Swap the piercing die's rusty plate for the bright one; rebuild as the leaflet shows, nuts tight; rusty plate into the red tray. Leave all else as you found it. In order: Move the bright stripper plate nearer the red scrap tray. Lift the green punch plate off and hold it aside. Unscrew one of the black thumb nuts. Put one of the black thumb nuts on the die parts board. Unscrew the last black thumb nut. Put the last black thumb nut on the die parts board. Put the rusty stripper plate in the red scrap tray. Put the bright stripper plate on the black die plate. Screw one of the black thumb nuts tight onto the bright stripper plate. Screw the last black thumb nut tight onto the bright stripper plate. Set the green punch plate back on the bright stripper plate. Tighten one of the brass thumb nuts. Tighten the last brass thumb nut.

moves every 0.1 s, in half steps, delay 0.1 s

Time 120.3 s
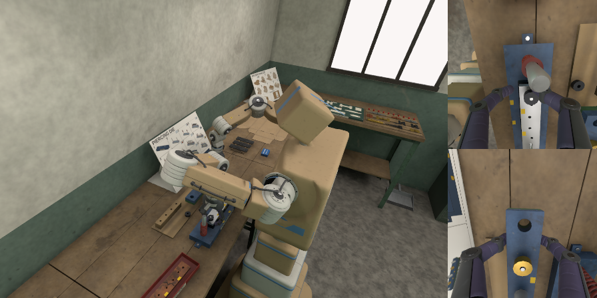C534 R506722528501600501589500455042t500472645i500531646e553626541 L505716440499600500410499543036t500530647i500477646e479618405

L533498550
L497498544t500491499e510496528
L451496536t500493499e502498501
L447496502t500498500
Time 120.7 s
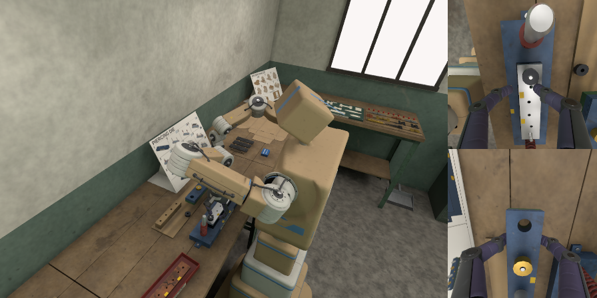C534 R506722528500600501590500456042t500472645i500531646e553626541 L506716449500600499410500544032t500524646i500476646e481618411

L471498464t500501500
L477498450
L472500443
L508498449i500511498
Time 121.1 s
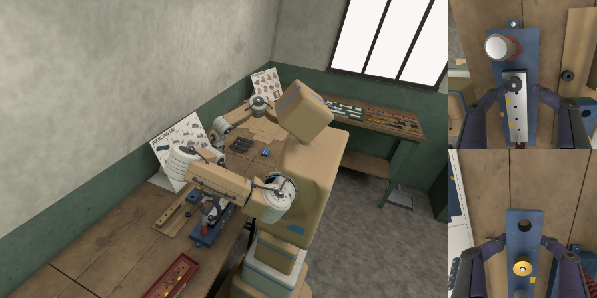C534 R506722528500600500590500455042t500472645i500531646e553626541 L499716444500600500410500543041t500524646i500467648e479618401

L556498463
L556496499i500502500
L528498533500498500500
L501500539501484498500
